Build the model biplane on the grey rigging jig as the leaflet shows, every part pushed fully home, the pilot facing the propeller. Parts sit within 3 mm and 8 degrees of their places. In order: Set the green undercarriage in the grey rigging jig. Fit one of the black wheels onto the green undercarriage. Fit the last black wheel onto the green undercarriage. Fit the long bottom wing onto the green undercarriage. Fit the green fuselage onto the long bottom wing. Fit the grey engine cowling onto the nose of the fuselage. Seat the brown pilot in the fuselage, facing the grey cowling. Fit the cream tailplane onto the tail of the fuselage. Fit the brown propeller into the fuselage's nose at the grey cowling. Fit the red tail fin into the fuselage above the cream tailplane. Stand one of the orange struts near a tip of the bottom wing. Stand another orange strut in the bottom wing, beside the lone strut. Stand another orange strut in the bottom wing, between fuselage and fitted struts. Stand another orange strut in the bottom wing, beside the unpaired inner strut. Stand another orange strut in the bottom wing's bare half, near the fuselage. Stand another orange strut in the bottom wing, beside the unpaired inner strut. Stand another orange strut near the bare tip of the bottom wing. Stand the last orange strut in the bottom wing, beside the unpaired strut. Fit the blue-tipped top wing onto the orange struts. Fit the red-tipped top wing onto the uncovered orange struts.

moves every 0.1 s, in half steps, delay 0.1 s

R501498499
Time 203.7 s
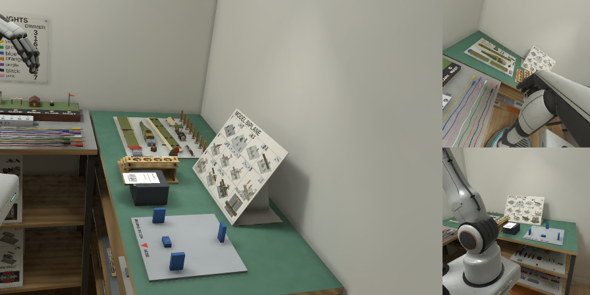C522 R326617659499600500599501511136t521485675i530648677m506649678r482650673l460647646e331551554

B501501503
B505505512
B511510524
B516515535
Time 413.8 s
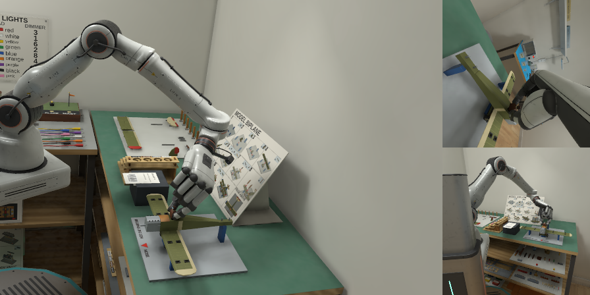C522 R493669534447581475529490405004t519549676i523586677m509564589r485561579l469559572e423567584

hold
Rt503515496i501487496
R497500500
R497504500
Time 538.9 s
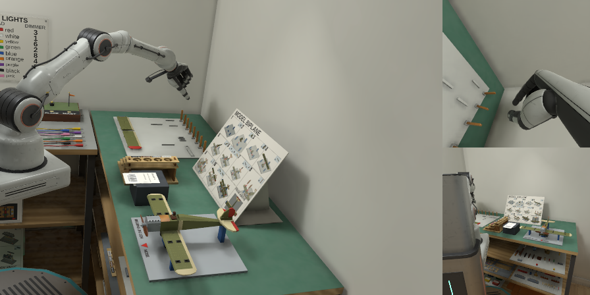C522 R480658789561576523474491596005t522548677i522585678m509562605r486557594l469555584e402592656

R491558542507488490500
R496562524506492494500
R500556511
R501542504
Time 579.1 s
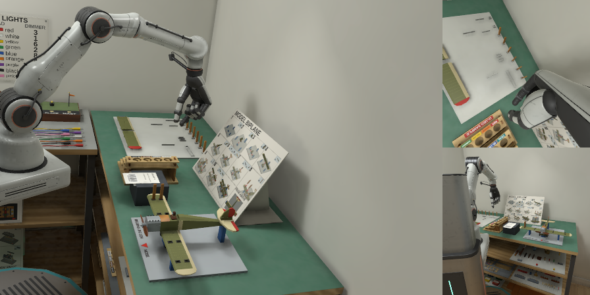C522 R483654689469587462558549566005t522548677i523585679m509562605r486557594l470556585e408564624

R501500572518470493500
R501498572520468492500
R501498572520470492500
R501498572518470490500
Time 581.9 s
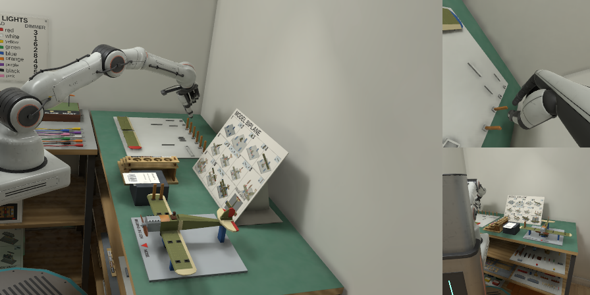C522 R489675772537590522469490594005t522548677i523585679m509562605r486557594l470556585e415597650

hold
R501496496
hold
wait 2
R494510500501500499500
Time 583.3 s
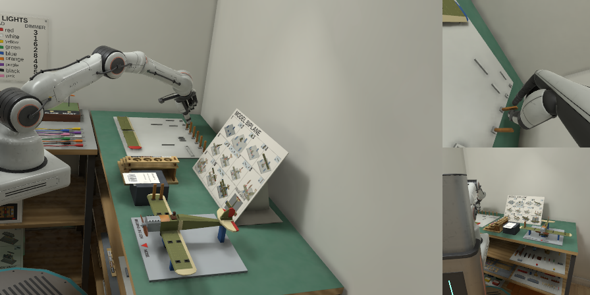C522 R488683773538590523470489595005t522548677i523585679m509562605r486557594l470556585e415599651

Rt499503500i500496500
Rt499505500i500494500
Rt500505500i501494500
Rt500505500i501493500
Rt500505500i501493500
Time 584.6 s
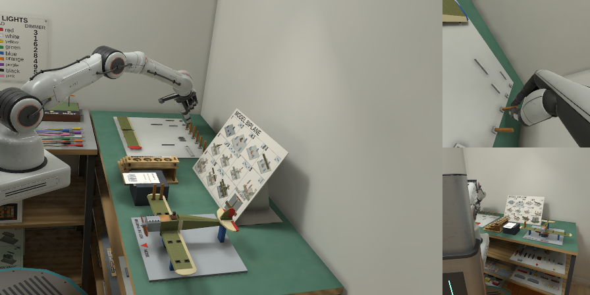C522 R488684773538590523470489595000t521555676i524576678m509562597r486557587l470557578e415599651

R500494497m500500496r500501496l500501497
R500486497m500500496r500501496l500501497
R500472497m500500496r499501496l500501497
R497452497
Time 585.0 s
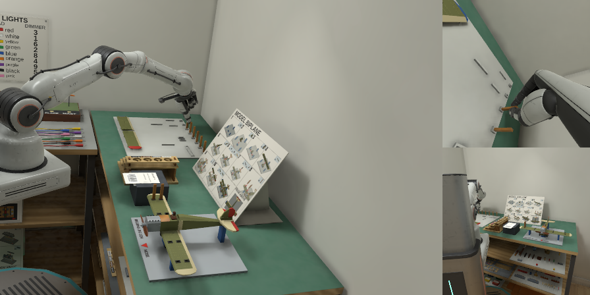C522 R488682773538590523470489595000t521555676i523576678m509562592r486558582l470558574e415598650

R497432497m500502498r499502498l500501498
R500410497
R500398492499502501500
R500400472496508507500m500500499r500502499
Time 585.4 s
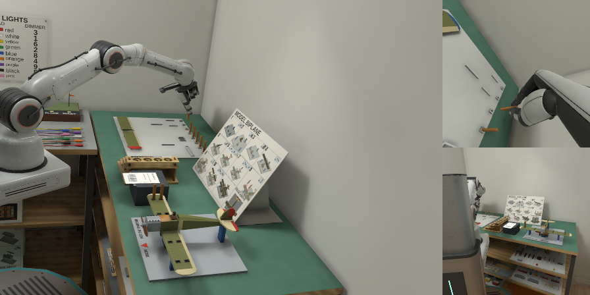C522 R488666773538589523470489595000t521555676i523576678m509564590r486560580l469559572e413591648

R500412452492514511500
R501442431487522516500
R502474417487526518500
R502490408486528520500
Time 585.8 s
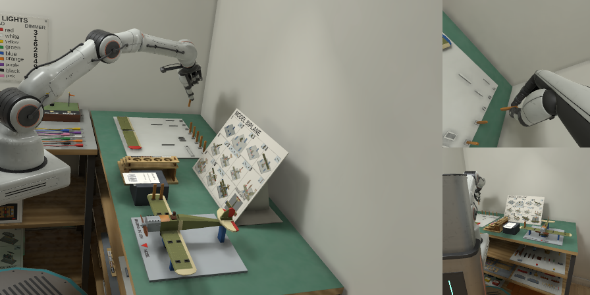C522 R488651761532594513483492598000t521555676i523576678m509564589r486561579l469559572e410579641

R502494408484528521500
R503498409484528521500
R502500408483530520500
R502500408484530518500
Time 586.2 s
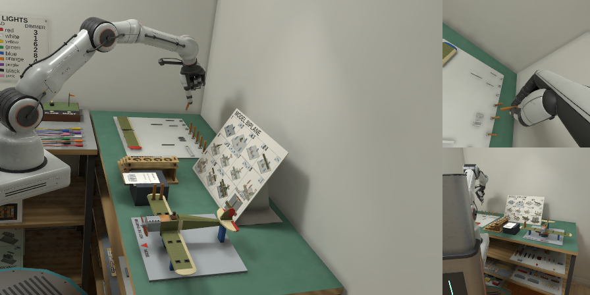C522 R488650741519598499504501600000t521555676i523576678m509564589r486561579l469559572e408571633

R502500408484530518500
R503500409483530517500
R502500411483530517500
R502500411484532516500
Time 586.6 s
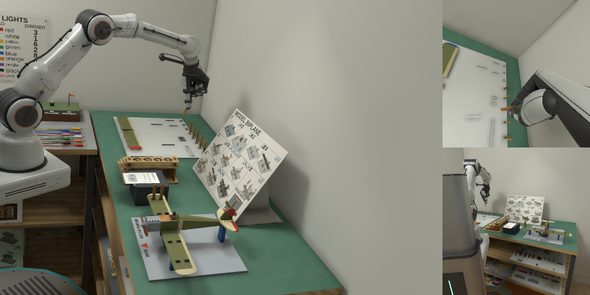C522 R488650721504599486526513596000t521555676i523576678m509564589r486561579l469559572e406565627

R503500412486532514500
R503500412484532513500
R502500414483532511500
R502500414483532511500
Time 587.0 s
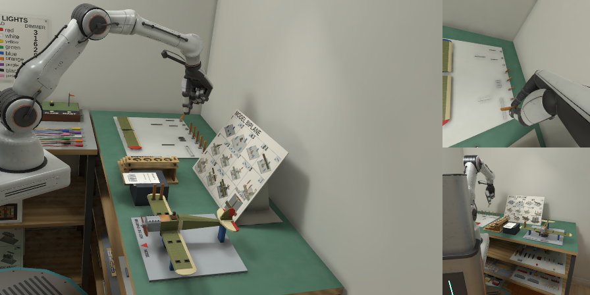C522 R488650701489597477546525585000t521555676i523576678m509564589r486561579l469559572e404560620

R502500417484532510500
R502500417484532510500
R500502415484534510500
R502502414484534507500
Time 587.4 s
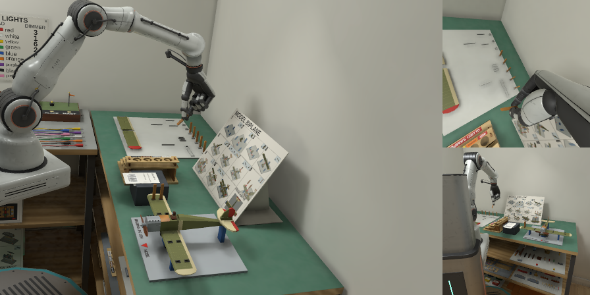C522 R488650683476593472563537568000t521555676i523576678m509564589r486561579l469559572e403557615

R502502414483534506500
R500500415484534504500
R502500417484534504500
R500502415484532504500
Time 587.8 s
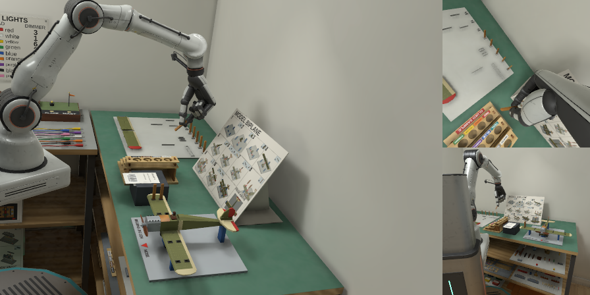C522 R488650665464589471577545545000t521555676i523576678m509564589r486561579l469559572e401555610

R499502417484532504500t504517495i503483494
R499500417484534501500
R500500418483532500500
R500500415484532499500
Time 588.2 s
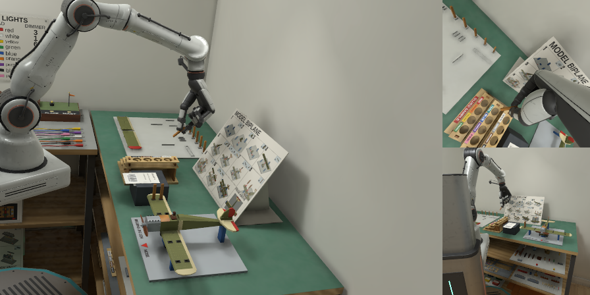C522 R488650647456585473584550519000t521556676i523576679m509564589r486561579l469559572e400553606

R499502419484532499500
R497500418483534497500
R499500417483532497500
R499500419483532497500
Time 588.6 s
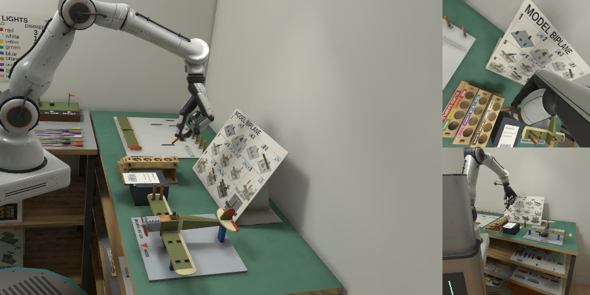C522 R488650629451584476587549492000t521556676i523576679m509564589r486561579l469559572e399551602

R497502418483532494500
R497500418482532493500
R497498418482530493500
R496500419482530493500
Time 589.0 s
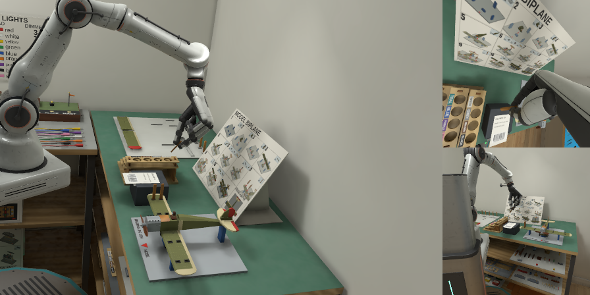C522 R487650611449583480583542465000t521556676i523576679m509564589r486561579l469559572e398550599

R497500418483530491500
R497500418482530490500
R496500419482530490500
R496500419483530489500
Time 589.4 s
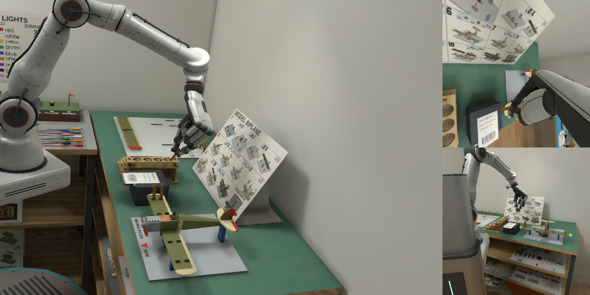C522 R487650594450585482575531441000t521556676i523576679m509564589r486561579l469559572e397550596

R496500419482530487500
R496500422482528487500
R494500421479528487500
R496500422479528487500
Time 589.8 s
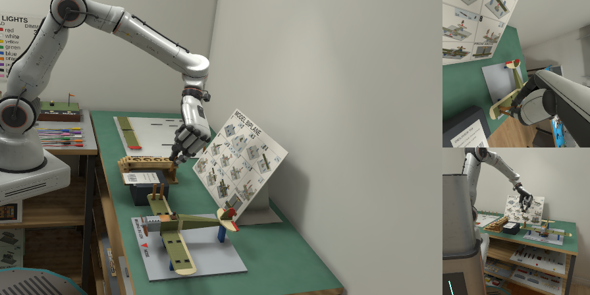C522 R487650577455587482561516423000t521556676i523576679m509564589r486561579l469559572e397550593

R496500422480528486500
R494504424480528486500
R494510426482526487500
R496528436484522490500
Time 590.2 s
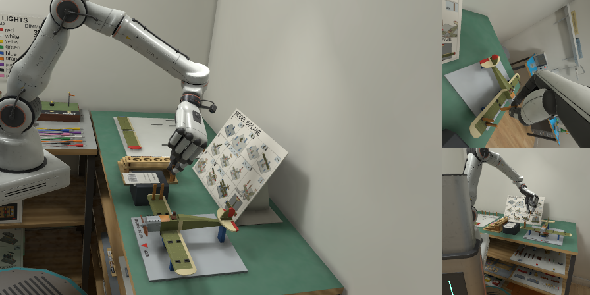C522 R487650560460590480544499410000t521556676i523576679m509564589r486561579l469559572e399550590

R497546452487518493500
R496554470490512496500
R497554486494506497500
R497546494
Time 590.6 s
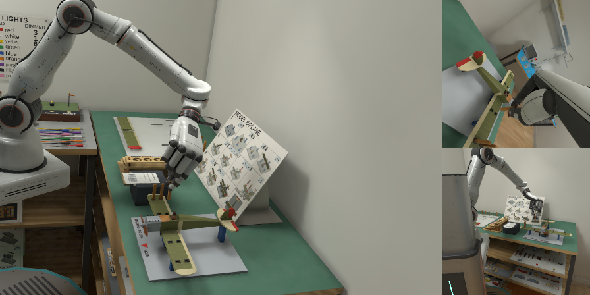C522 R487660550462590478532490406000t521556676i523576679m509564589r486561579l469559572e406554589

R497536497
R499518501
R499504501
hold
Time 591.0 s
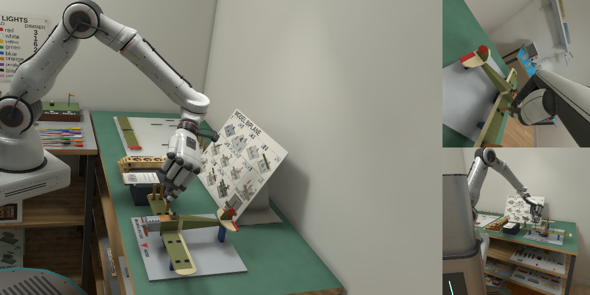C522 R487666550462590477532490406000t521556676i523576679m509564589r486561579l469559572e408555590

hold
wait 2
R497500503
hold
hold
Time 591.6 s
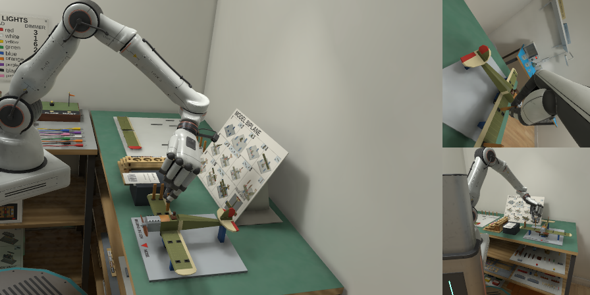C522 R487667550462590477532489406000t521556676i523576679m509564589r486561579l469559572e408555590

hold
R500502500
R500506500500500503500
hold
R499500501
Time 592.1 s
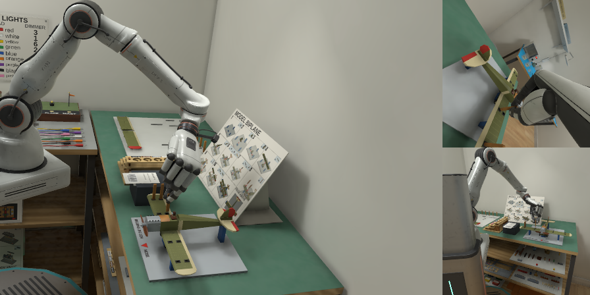C522 R487667550461589477532490406000t521556676i523576679m509564589r486561579l469559572e409556590

hold
hold
R499502501
hold
R499502501
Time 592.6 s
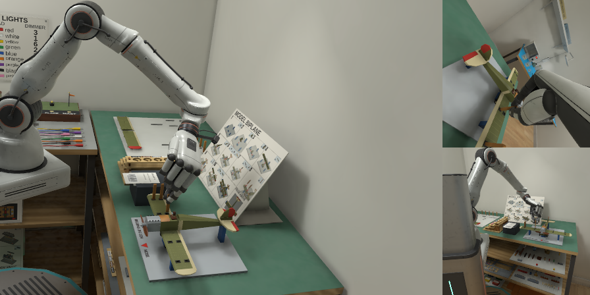C522 R487668550461589477532490406000t521556676i523576679m509564589r486561579l469559572e409556590

hold
R499502499
R499502499
R497502500
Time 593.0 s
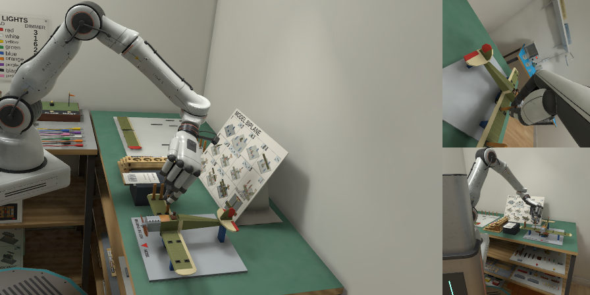C522 R487669550461589477532490406000t521556676i523576679m509564589r486561579l469559572e410556590

R499502501
hold
hold
hold
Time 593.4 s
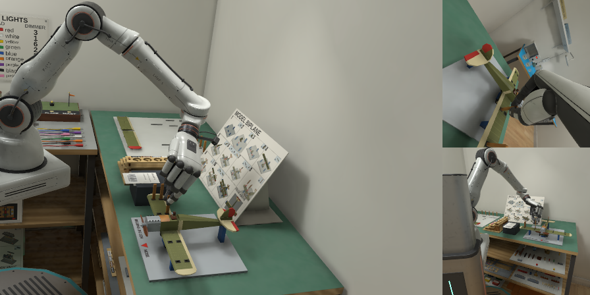C522 R487669550461589477532490406000t521556676i523576679m509564589r486561579l469559572e410556590

hold
hold
R497498500
R497496500
R497496500
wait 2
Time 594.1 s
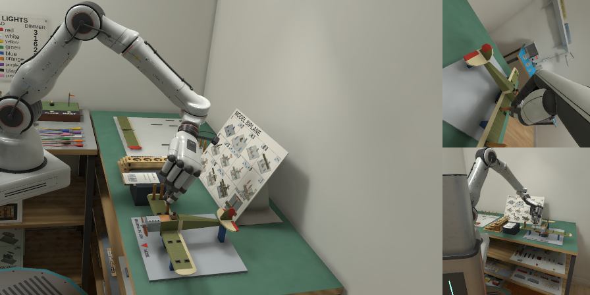C522 R487668550461589477532490406000t521556676i523576679m509564589r486561579l469559572e410556590

hold
R499496499
R497496497
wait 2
R499500501
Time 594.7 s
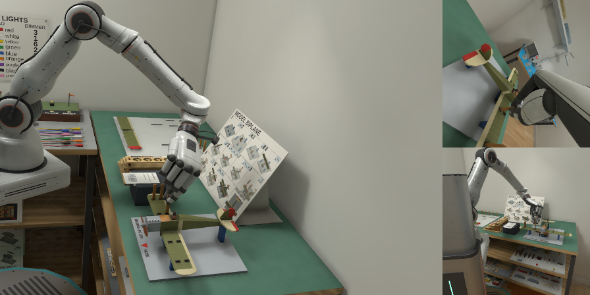C522 R487668550461589477532490406000t521556676i523576679m509564589r486561579l469559572e409556590

R499502501
R497504500
R497504500
hold
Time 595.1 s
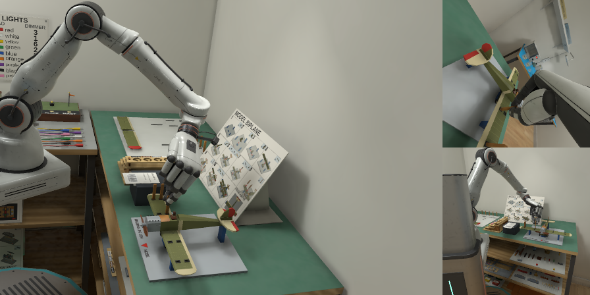C522 R487669550461589477532490406000t521556676i523576679m509564589r486561579l469559572e410556590

hold
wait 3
R499504501
R497508500
hold
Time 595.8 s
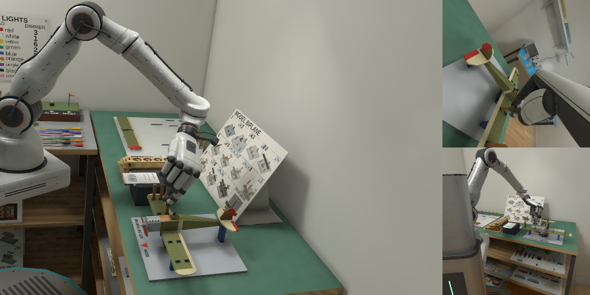C522 R487670550461589477532490406000t522556676i523576679m509564589r486561579l469559572e410557590

R500500500
hold
hold
R497498500
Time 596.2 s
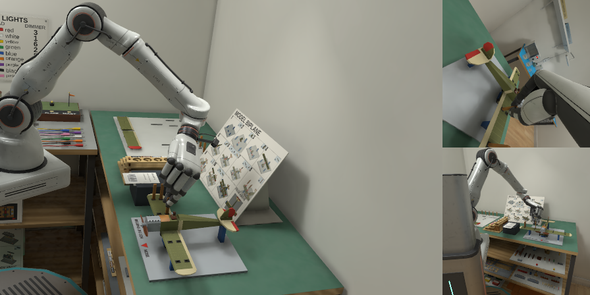C522 R487670550461589477532490406000t521556676i523576679m509564589r486561579l469559572e411557590

hold
hold
R497500500
hold
hold
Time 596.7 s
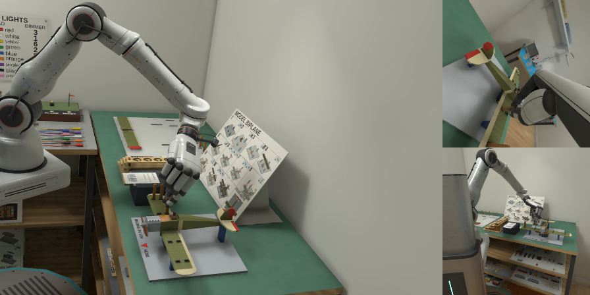C522 R487670550461589477532490406000t521556676i523576679m509564589r486561579l469559572e410557590

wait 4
Rt501508497i501491497
Rt500499500i500499500
Ri500501500
Rt500499500i500501500
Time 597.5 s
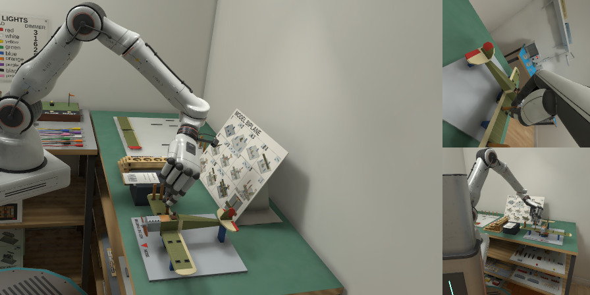C522 R487670550461589477532490406000t521554677i523577679m509564589r486561579l469559572e410557590

Rt501499500i500502500
Rt501498500i500503500
Rt501492500i499510500m500499506r500498505l501498505
Rt500494500i499507499l500498504
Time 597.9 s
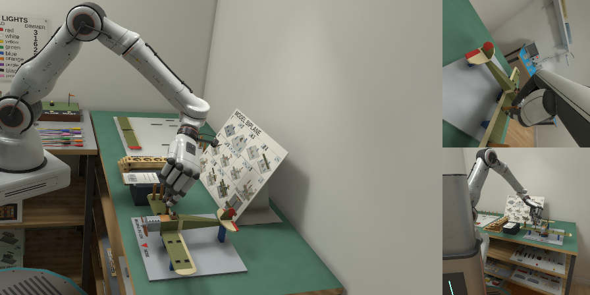C522 R487671550461589477532490406001t522551677i523582679m509563591r486560581l469558573e410557590

Rt500497500i499504499m499499510r500498509l501498508
Rm499500506r500498507l501499504
Rm500502505r500501505
Ri500499500m500500503r500500503l500500502
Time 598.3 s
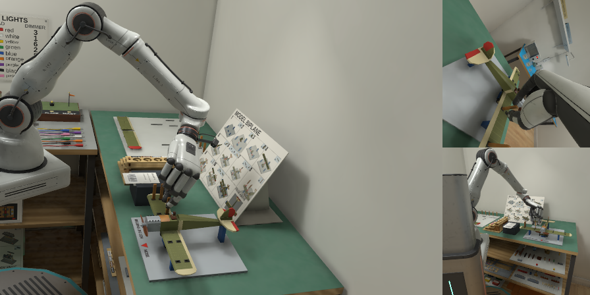C522 R487671550461589477532490406006t522548677i522586678m509563600r486558590l470556580e410557590

Rm500500503r500500503
Rl500500502
Rm500500502r500499502l501500502
R500490500m500499502l501500502
R500472500m500499502
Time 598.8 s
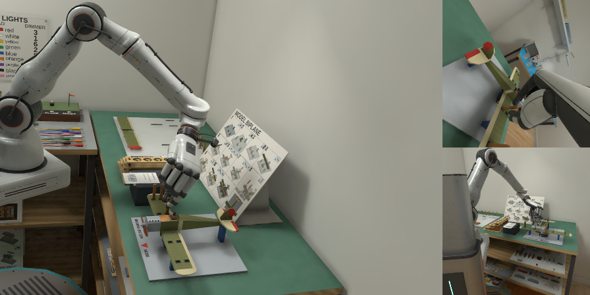C522 R487670550461589477532490406005t522548677i522585678m509563604r486557594l470556583e410556590

R497452506501498501500l500499502
R497436514504494501500l500499501
R500444534508486506500
R501472555513478513500
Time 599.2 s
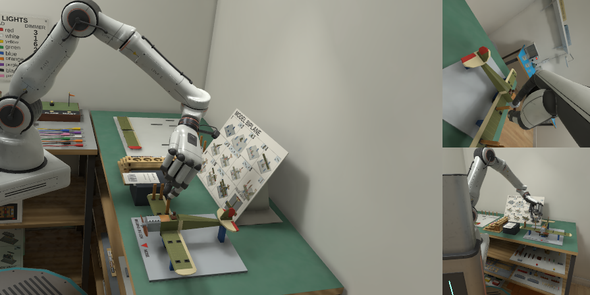C522 R487660552461590478536492407005t522548677i522585678m509562605r486557594l469555585e404553590

R503496568516474516500
R503500571518472516500
R503500574518472516500
R503500574520472514500
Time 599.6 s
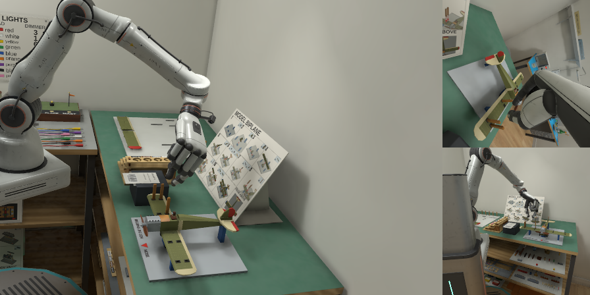C522 R487658567455587480554508416005t522548677i522585678m509562605r486557594l469555585e402552593

R503500571520474514500
R504500572521472516500
R503502574520472514500
R503500574518472513500
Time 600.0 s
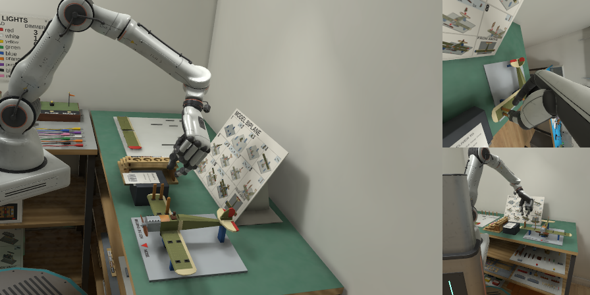C522 R488658583449584481568526432005t522548677i522585678m509562605r486557594l469555585e402552596

R501500575518470513500
R501500575520470511500
R503500574518470510500
R501500575520470509500
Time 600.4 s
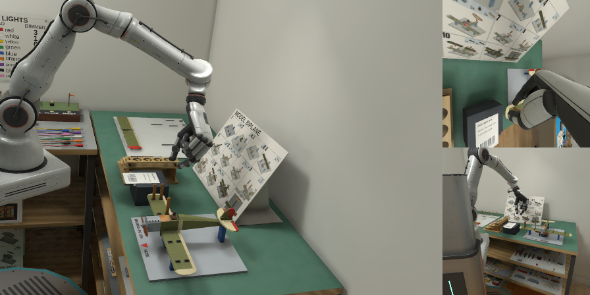C522 R488658599446581479579540453005t522548677i522585678m509562605r486557594l470555585e403553599

R501500575520470509500
R501500575518470507500
R500500574517470506500
R500500574517468506500
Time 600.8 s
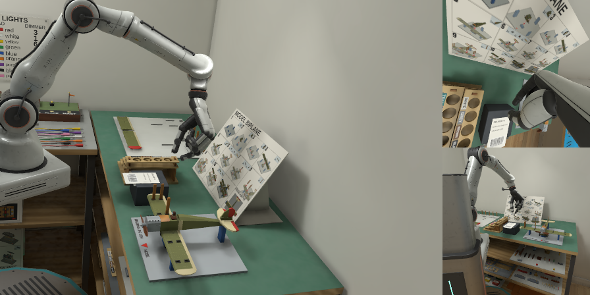C522 R489658616446581476584550478005t522548677i522585678m509562605r486557594l470555585e403554602

R500498574518468504500
R500498576518468504500
R500498574517470503500
R500500574518468501500
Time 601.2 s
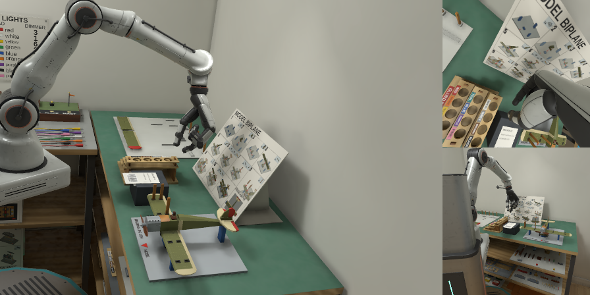C522 R490658632449581472584554506005t522548677i522585678m509562605r486557594l470555585e405555605

R498500575518468501500
R498498575517468500500
R500498574517468497500
R498498575517468497500
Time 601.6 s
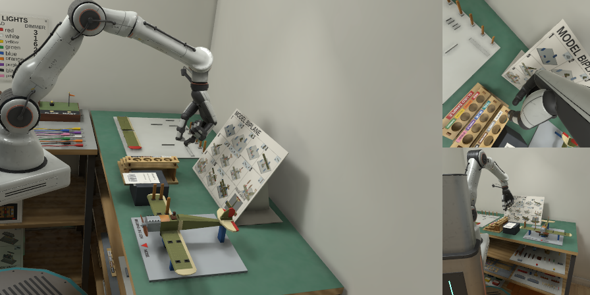C522 R490658649456584469578553533005t522548677i522585678m509562605r486557594l470555585e406557609

R497498576517468497500
R498498578516468496500
R498498578517468494500
R498498575517468494500
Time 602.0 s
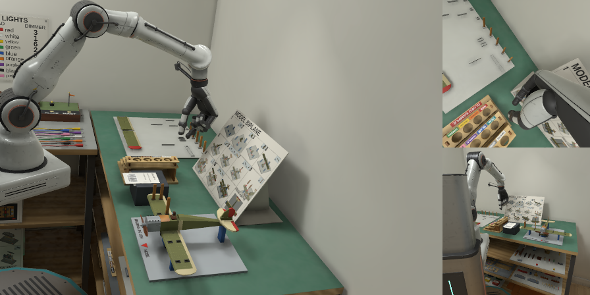C522 R490658666466589468568546557005t522548677i522585678m509562605r486557594l470555585e407559613

R497498574516468493500
R497500576517468492500
R497498576517470492500
R498498575517470492500
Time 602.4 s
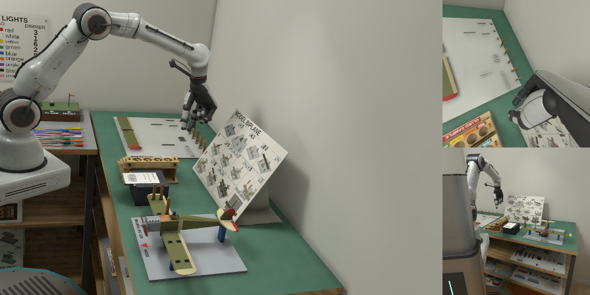C522 R491658683479593471553536577005t522548677i522585678m509562605r486557594l470555585e408561618

R500500576517468489500
R498500578516468487500
R497500576516470487500
R497498579517470486500
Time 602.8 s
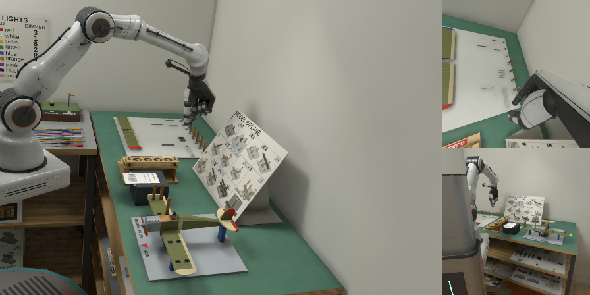C522 R491658701493597477534524591005t522548677i522585678m509562605r486557594l470555585e409565623

R497498579517472486500
R497500579517472483500
R500500579517470483500
R498500581516470482500
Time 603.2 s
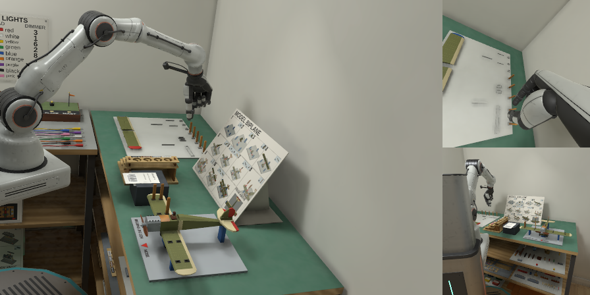C522 R492658719508599488514511598005t522548677i522585678m509562605r486557594l470555585e410569628

R497500582517472480500
R497500582517474480500
R500502579517474480500
R500502579517472480500
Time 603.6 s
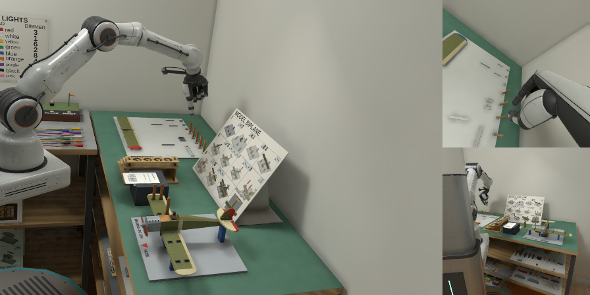C522 R492658738524597502494500600005t522548677i522585678m509562605r486557594l470555585e411574634

R498510578517474480500
R499526572516476482500
R501546558513480484500
R501558535510488490500
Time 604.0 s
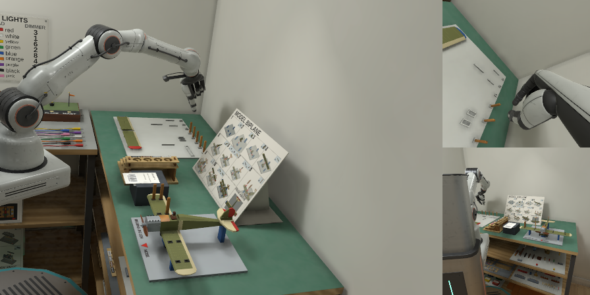C522 R492661755535592517474492596005t522548677i522585678m509562605r486557594l470555585e414583641

R501558516508494494500
R500554506
R500536500
R500516497
